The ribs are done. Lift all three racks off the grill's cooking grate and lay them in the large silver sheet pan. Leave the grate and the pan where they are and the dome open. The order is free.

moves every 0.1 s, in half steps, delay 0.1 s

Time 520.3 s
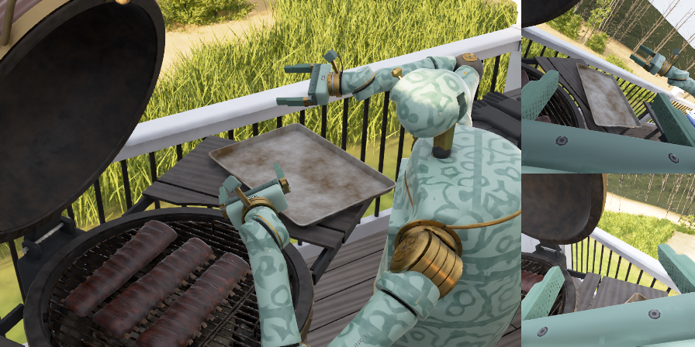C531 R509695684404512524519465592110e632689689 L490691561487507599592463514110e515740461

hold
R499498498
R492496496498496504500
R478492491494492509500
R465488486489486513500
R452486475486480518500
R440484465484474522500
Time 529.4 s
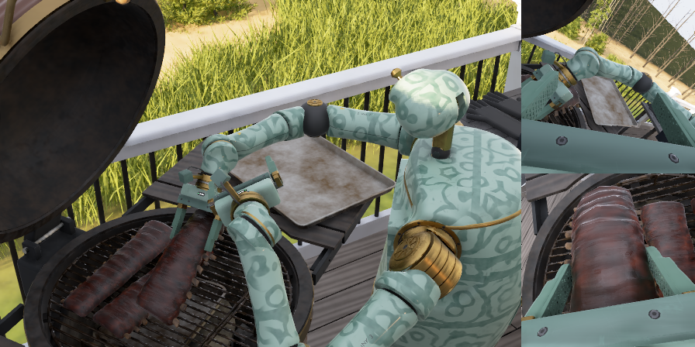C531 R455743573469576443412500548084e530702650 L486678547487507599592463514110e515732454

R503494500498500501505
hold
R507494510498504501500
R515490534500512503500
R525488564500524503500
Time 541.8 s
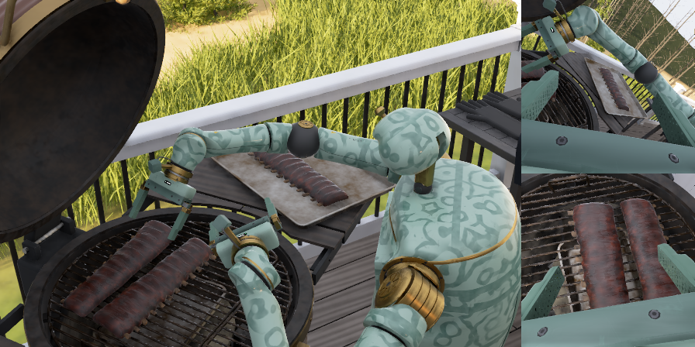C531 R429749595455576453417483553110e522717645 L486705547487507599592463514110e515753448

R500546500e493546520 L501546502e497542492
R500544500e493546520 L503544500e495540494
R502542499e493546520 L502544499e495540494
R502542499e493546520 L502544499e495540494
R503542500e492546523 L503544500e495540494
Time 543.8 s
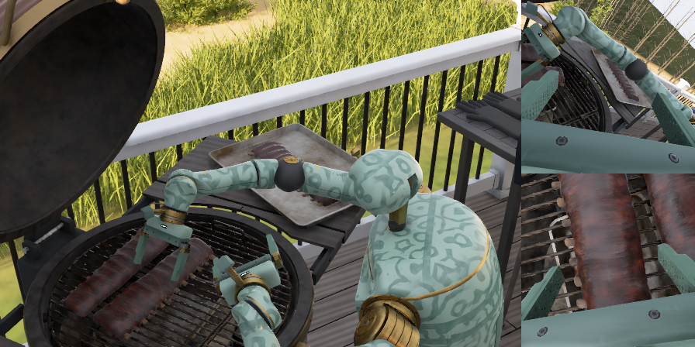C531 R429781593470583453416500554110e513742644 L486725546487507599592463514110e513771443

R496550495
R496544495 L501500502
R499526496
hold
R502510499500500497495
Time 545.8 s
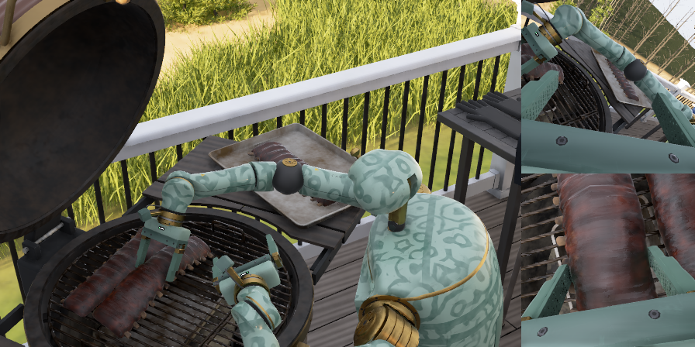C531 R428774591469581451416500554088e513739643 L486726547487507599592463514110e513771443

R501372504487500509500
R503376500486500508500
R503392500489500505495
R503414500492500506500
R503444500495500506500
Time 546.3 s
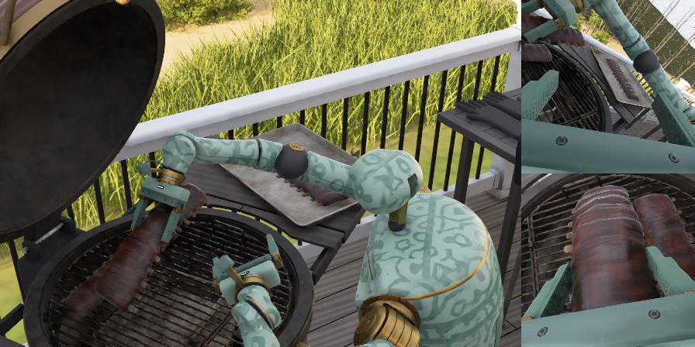C531 R428746592465575444416500554086e515727640 L486726547487507599592463514110e513771443

R503474500
R501490502498500501495
hold
R503494500498500501505
hold
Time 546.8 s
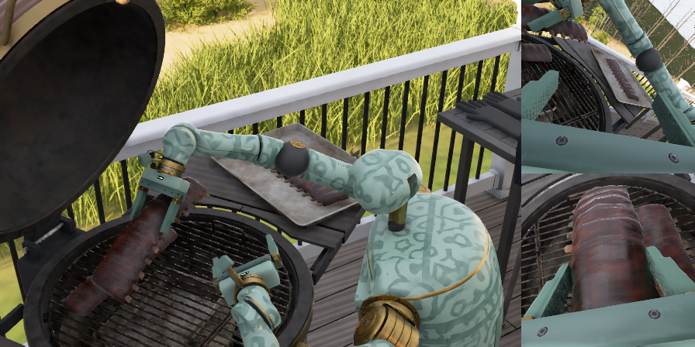C531 R428743592464574443416500554084e515725640 L486726547487507599592463514110e513771443

hold
hold
R503494500498500501505
R506494508498504501500
R516490528498514501500
R528486549498524501500
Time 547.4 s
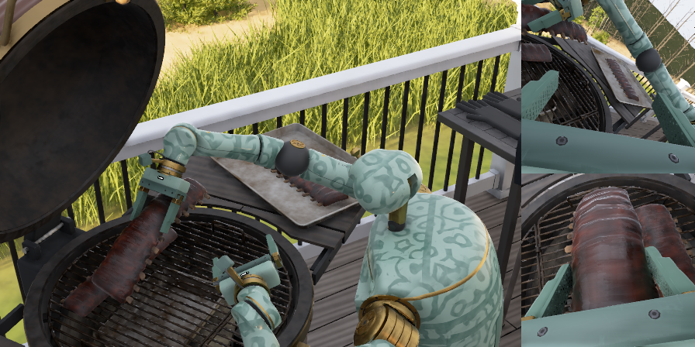C531 R428743593462574444417500556084e517726644 L486726547487507599592463514110e513771443

R540484568500532500500
R546484576500536500500
R546486576500538500500
R544486574499538498500
R543486572499538498500
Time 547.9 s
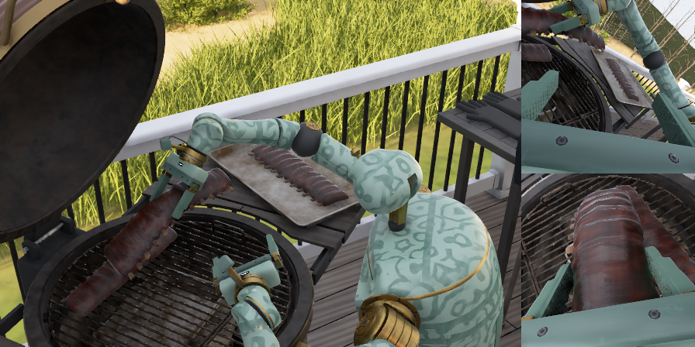C531 R438741611447574458438500578083e530723667 L486726547487507599592463514110e513771443

R543486572500538497500
R542486571502538499500
R542488571500540500500
R542490568500540500500
R542490568502538499500
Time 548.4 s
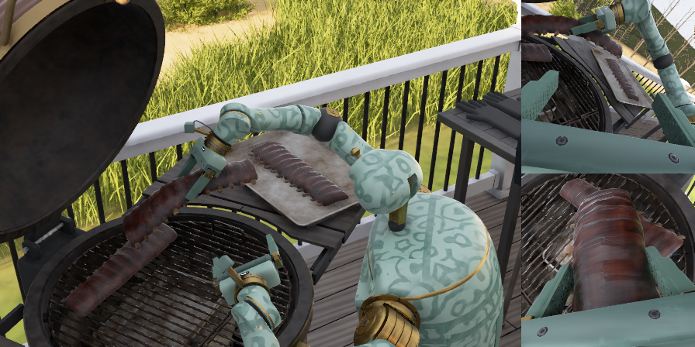C531 R448740630437575479469501595083e543720679 L486726547487507599592463514110e513771443

R541488566502538499500
R542490568500538500500
R550490578500538500500
R555490589500538500500
R560490595500538500505
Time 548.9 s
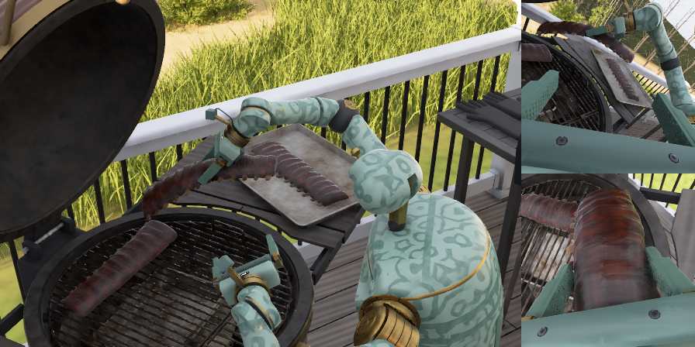C531 R459739649435576502503501600083e556719686 L486726547487507599592463514110e513771443

R563492595502538499500
R561494594502540499500e561500522
R558496589501540502500
R557498585501540502500
R555500581502540499500
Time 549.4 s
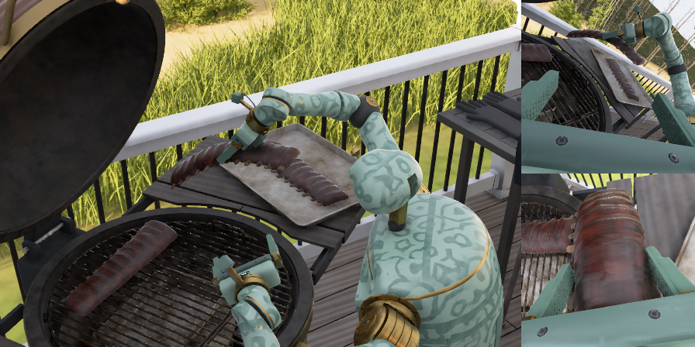C531 R474739674439576524538501593083e570720692 L486726547487507599592463514110e513771443

R554500580502540499500
R554500577502538499500
R553500575503538500500
R552502574501540502500
R550508568502540499500
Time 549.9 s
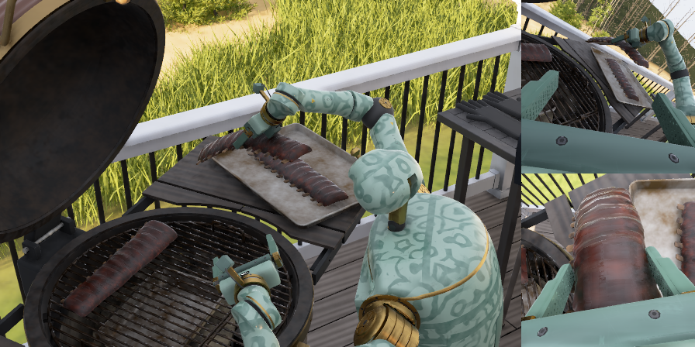C531 R487740695452576543567501574083e579723695 L486726547487507599592463514110e513771443

R546522556502534499500
R538546539498524497500
R531572522495514496500e523530511
R520588503494506495500e520532510
R515594489495500496500e516532508
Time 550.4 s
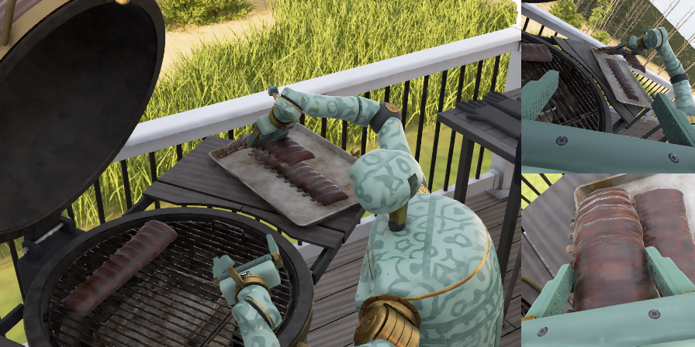C531 R497753707465579551583501556083e584730697 L486726547487507599592463514110e513771443

R511594485495498496500e510534507
R511588485495500496500
R509574488495500496500
R507558490
R507546490
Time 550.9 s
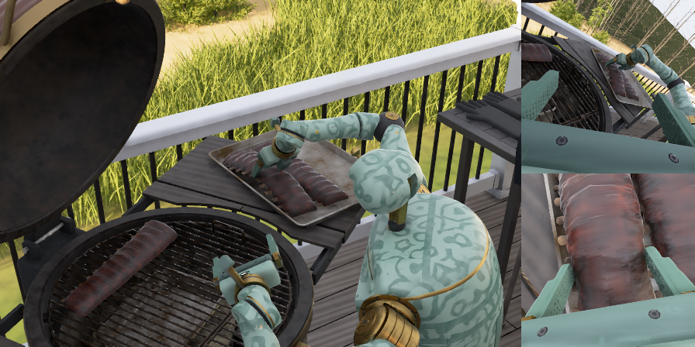C531 R498777704467582547583501556083e586738699 L486726547487507599592463514110e513771443

R507534492
R504518495
hold
R502498499
hold
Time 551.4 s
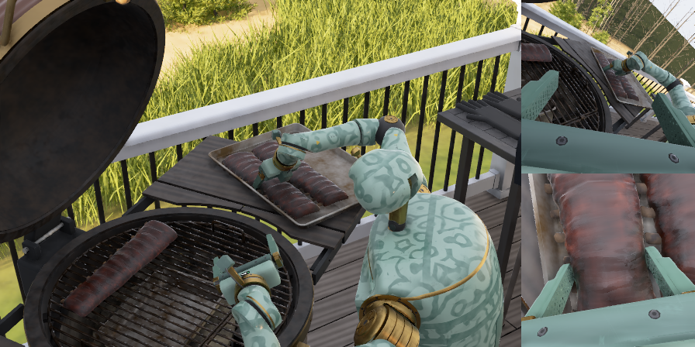C531 R499783703467582547582501557083e587739699 L486726547487507599592463514110e513771443

R502500499502500499517
hold
hold
hold
R502488499
R504458495
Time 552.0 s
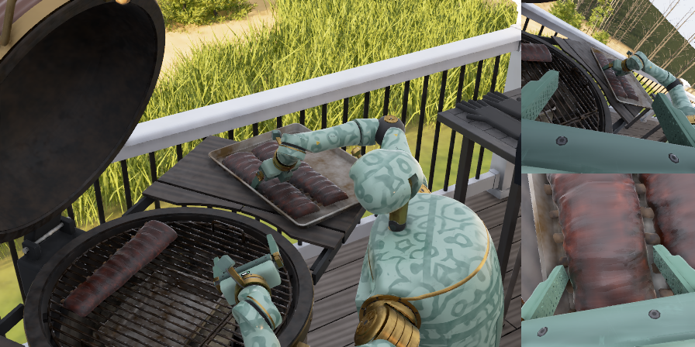C531 R499783703468582547582500557100e587739699 L486726547487507599592463514110e513771443

R497432490500498500500
R481422477500494500500
R455434466499488498460
R427458452499482498460
R411480443500476500460e426460480
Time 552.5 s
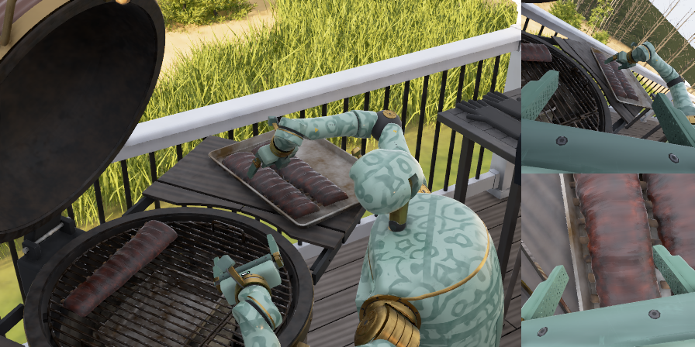C531 R493768697465582545579500562071e578731697 L486726547487507599592463514110e513771443

R406490443500476500460
R405490441498476501460
R405494441498476501469
R405496441498476501500
R405498441500478500500
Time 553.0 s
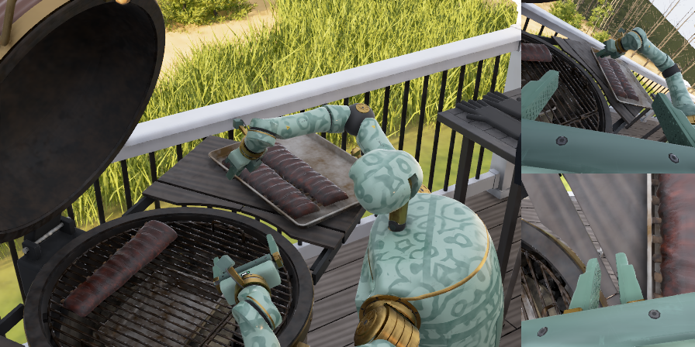C531 R469765682457583536564500577000e557725689 L486726547487507599592463514110e513771443

R406502440500480500500
R406506440500480503500
R406508440500478507500
R403508439504474512500
R402508441506472515500
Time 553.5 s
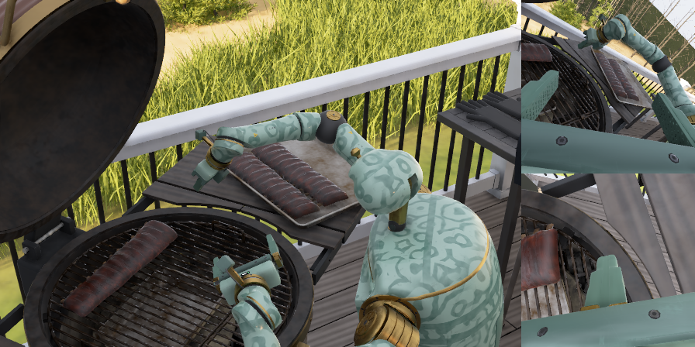C531 R444766666450582527548500588000e537727677 L486726547487507599592463515110e513771443

R405510441505470516500
R403512439505472516500
R403514439505472516500
R406516440505474516500
R410516442505476516500
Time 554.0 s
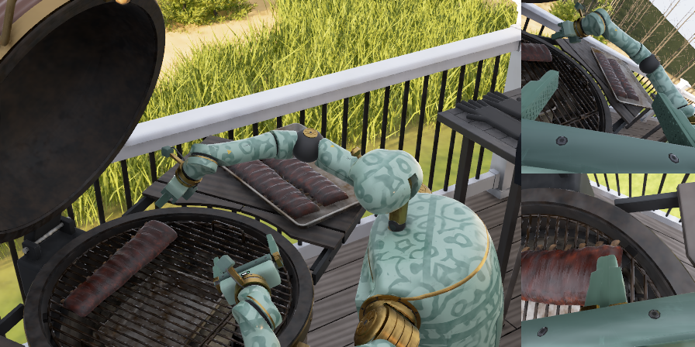C531 R419769649435574516525501597000e523735662 L486726547487507599592463514110e513771443

R421514449503478515500
R439510461504482512500
R461506477503490508500
R481502491
hold
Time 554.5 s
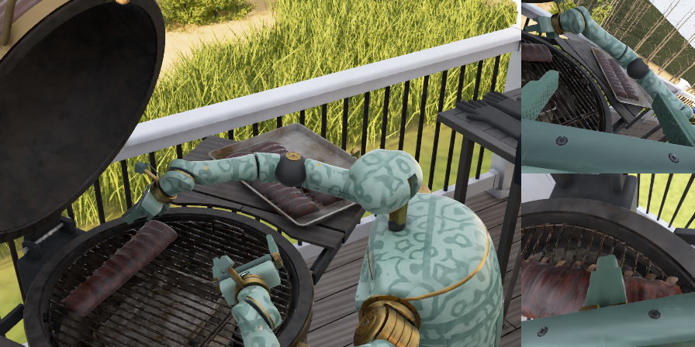C531 R403772639427568507510500599000e515741648 L486726547487507599592463514110e513771443

hold
hold
hold
R491526502
R482554503
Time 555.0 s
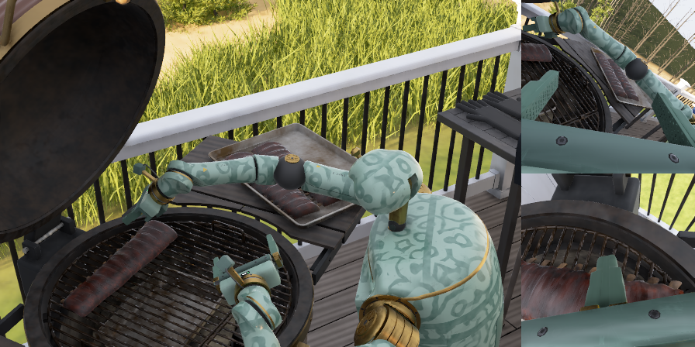C531 R403772639427567507510500599000e514742647 L486726547487507599592463514110e513771443

R483570500
R494560499
R517540490500500497500
R539522479500500493500
R555508467499498488500
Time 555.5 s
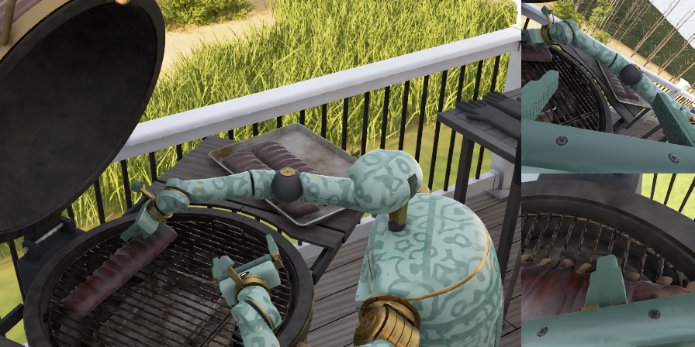C531 R402787638428568507510500599000e514748648 L486726547487507599592463514110e513771443

R563506461498498487500
R568506460498500484500
R568504460498500484500
R569504459498500484500e516470525
R566502459498500484500
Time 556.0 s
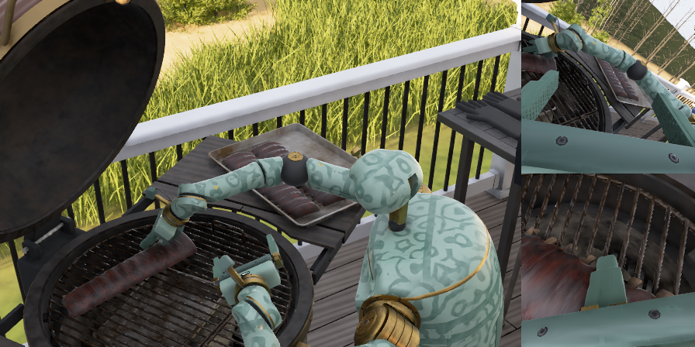C531 R418788629435576507510500599000e519741658 L486726547487507599592463514110e513771443

R562502462498498484500
R552496469498498487500
R528468484498500491500
R504440495499498496540
R487430489499490498540
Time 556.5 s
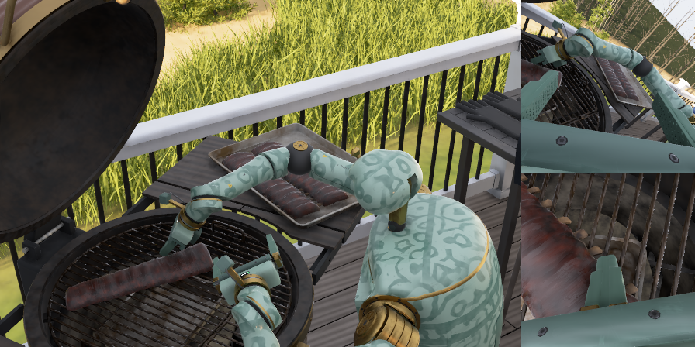C531 R429784622443582506510500600000e521735660 L486726547487507599592463514110e513771443

R485446476499480498540
R487462465500470500540
R489476458500466500540
R491484454500464500532
R492488452500462500500
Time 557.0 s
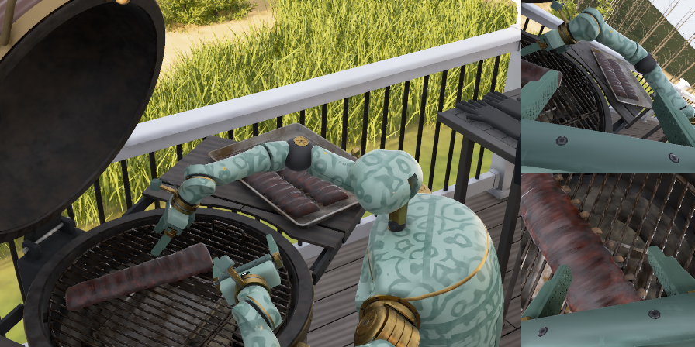C531 R426773615444582493488500599103e519733655 L486726547487507599592463514110e513771443

R492488452500462500500
R492490456499466498500
R494490465499472498500
R497494475500480500500
R499496488
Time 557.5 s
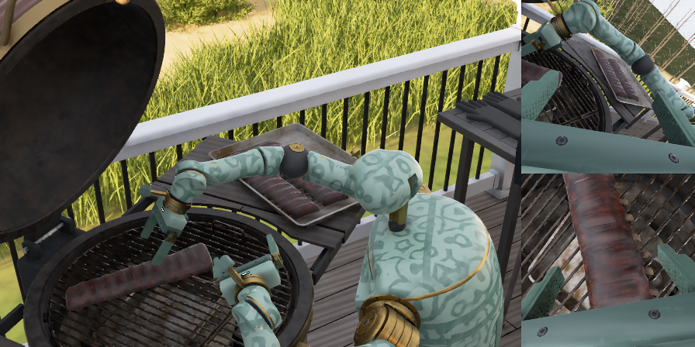C531 R424771604449583477459500591110e516734649 L486726547487507599592463514110e513771443

hold
R502498499500500500500
hold
R500502500
R496524501
R490546500500498500500
R490556500
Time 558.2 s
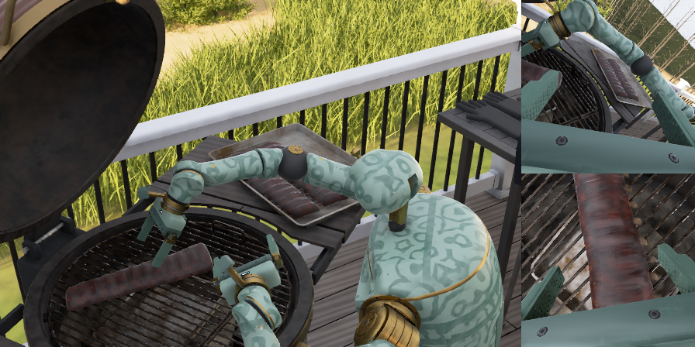C531 R423774603450583476456500590110e515737648 L486725547487507599592463514110e513771443

R492552499500498500500
R494546499
R496542498
R496540498
R496536498
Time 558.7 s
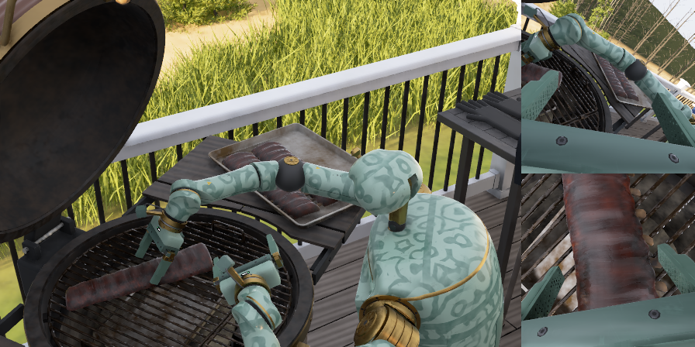C531 R421787602450583475455500589110e514744647 L486726547487507599592463514110e513771443

R499520498
hold
R502510499499500498495
hold
R502510499500500497495
